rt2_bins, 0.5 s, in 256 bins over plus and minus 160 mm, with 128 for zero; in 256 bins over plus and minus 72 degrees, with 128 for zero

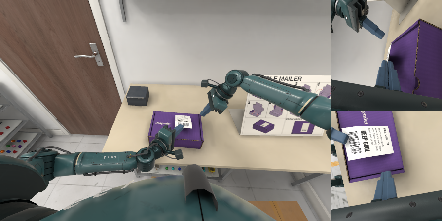R 551 -82 130, -3 38 -92, 99 10 1, 0. L 459 17 115, 86 -48 -17, -19 0 -98, 0. Base. Head 11 46. Camera 108 15 582, 68 13 -72, 19 -98 0

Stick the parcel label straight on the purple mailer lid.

0 125 179 120 128 128 127 254 122 127 112 128 128 128 255 128 128 128 128 128
